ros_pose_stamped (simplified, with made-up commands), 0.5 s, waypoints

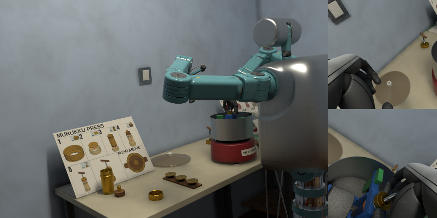R 424 -53 227, 0 1 -100, 95 -31 0, 17, tips 16 25 107, 18 68 108, 7 45 63. L 450 218 327, -7 -25 -97, -97 25 0, 25, tips 16 -19 106, 16 -75 108, 6 -43 74. Base. Camera -634 1283 528, 76 -64 -14, -65 -75 -10
right_pose: {position: {x: 0.4237, y: -0.0527, z: 0.2267}, orientation: {x: -0.809, y: -0.588, z: -0.002, w: 0.003}}
right_gripper: {position: 0.0167}
right_thumb: {thumb_x: 0.0160, thumb_y: 0.0246, thumb_z: 0.1066}
right_index: {index_x: 0.0175, index_y: 0.0680, index_z: 0.1080}
right_middle: {middle_x: 0.0067, middle_y: 0.0447, middle_z: 0.0631}
left_pose: {position: {x: 0.4500, y: 0.2177, z: 0.3267}, orientation: {x: 0.605, y: -0.785, z: 0.080, w: 0.104}}
left_gripper: {position: 0.0248}
left_thumb: {thumb_x: 0.0158, thumb_y: -0.0191, thumb_z: 0.1062}
left_index: {index_x: 0.0163, index_y: -0.0746, index_z: 0.1078}
left_middle: {middle_x: 0.0061, middle_y: -0.0433, middle_z: 0.0739}
base: {forward: 0.0000, left: 0.0000, turn_left: 0.000}

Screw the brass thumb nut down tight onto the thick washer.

right_pose: {position: {x: 0.4255, y: -0.0520, z: 0.2268}, orientation: {x: -0.392, y: -0.920, z: 0.002, w: 0.003}}
right_gripper: {position: 0.0207}
right_thumb: {thumb_x: 0.0159, thumb_y: 0.0220, thumb_z: 0.1066}
right_index: {index_x: 0.0170, index_y: 0.0724, index_z: 0.1074}
right_middle: {middle_x: 0.0062, middle_y: 0.0439, middle_z: 0.0726}
left_pose: {position: {x: 0.4497, y: 0.2171, z: 0.3264}, orientation: {x: 0.605, y: -0.785, z: 0.080, w: 0.104}}
left_gripper: {position: 0.0249}
left_thumb: {thumb_x: 0.0158, thumb_y: -0.0192, thumb_z: 0.1062}
left_index: {index_x: 0.0162, index_y: -0.0746, index_z: 0.1078}
left_middle: {middle_x: 0.0061, middle_y: -0.0434, middle_z: 0.0740}
base: {forward: -0.0001, left: 0.0000, turn_left: 0.000}
